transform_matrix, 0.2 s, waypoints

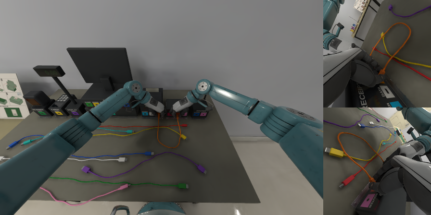R 550 -94 40, 17 3 -99, -19 98 -1, 9, tips 18 36 124, 19 61 126, 4 58 126. L 554 18 40, 24 -7 -97, 26 97 -1, 9, tips 18 -37 124, 22 -63 126, 4 -59 126. Base. Head 0 46. Camera 147 0 518, 70 0 -72, 0 -100 0
right matrix: -0.967 -0.188 0.170 0.550 -0.187 0.982 0.025 -0.094 -0.172 -0.007 -0.985 0.040; gripper: 0.009; thumb: 0.018 0.036 0.124; index: 0.019 0.061 0.126; middle: 0.004 0.058 0.126
left matrix: -0.936 0.260 0.237 0.554 0.250 0.965 -0.074 0.018 -0.248 -0.010 -0.969 0.040; gripper: 0.009; thumb: 0.018 -0.037 0.124; index: 0.022 -0.063 0.126; middle: 0.004 -0.059 0.126
base: 0.000 0.000 0.000
head: -0.001 0.797

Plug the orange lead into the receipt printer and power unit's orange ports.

right matrix: -0.967 -0.187 0.171 0.549 -0.186 0.982 0.025 -0.094 -0.172 -0.007 -0.985 0.045; gripper: 0.017; thumb: 0.018 0.031 0.124; index: 0.019 0.066 0.126; middle: 0.004 0.065 0.126
left matrix: -0.937 0.257 0.238 0.552 0.247 0.966 -0.073 0.018 -0.249 -0.009 -0.968 0.047; gripper: 0.018; thumb: 0.017 -0.031 0.124; index: 0.022 -0.068 0.125; middle: 0.004 -0.066 0.125
head: 0.001 0.797
